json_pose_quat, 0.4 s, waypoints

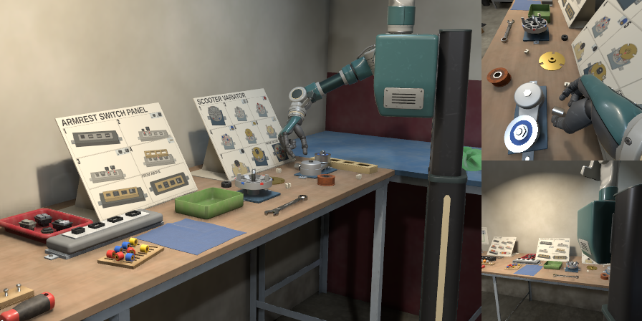R 387 -353 62, -44 27 -86, 70 70 -14, 21, tips 15 22 124, 15 72 126, 6 44 74, -10 40 66, -21 39 60. Base. Camera 8 1908 515, 25 -95 -21, -97 -25 0
{"arm": {"position": [0.387, -0.353, 0.062], "rotation": [0.266, -0.387, -0.882, -0.036], "gripper": 0.021, "thumb": [0.015, 0.022, 0.124], "index": [0.015, 0.072, 0.126], "middle": [0.006, 0.044, 0.074], "ring": [-0.010, 0.040, 0.066], "little": [-0.021, 0.039, 0.060]}, "base": [0.000, 0.000, 0.000]}

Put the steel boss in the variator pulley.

{"arm": {"position": [0.389, -0.354, 0.018], "rotation": [0.263, -0.387, -0.883, -0.039], "index": [0.015, 0.071, 0.125]}}
